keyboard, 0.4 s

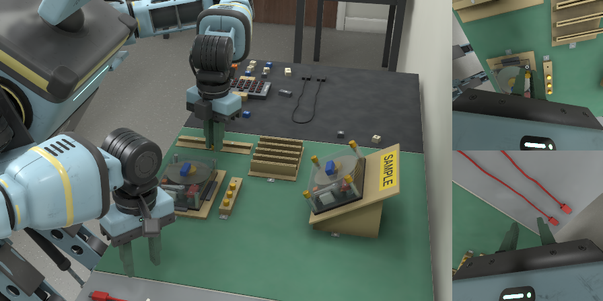R -142 692 798, 0 100 0, -81 0 -59, 39. L -28 675 1163, 0 100 0, 80 0 -60, 12. Base. Camera 765, 0 51 86, 100 0 0

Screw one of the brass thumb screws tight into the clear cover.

L> a1 f7 w1 q2 x11
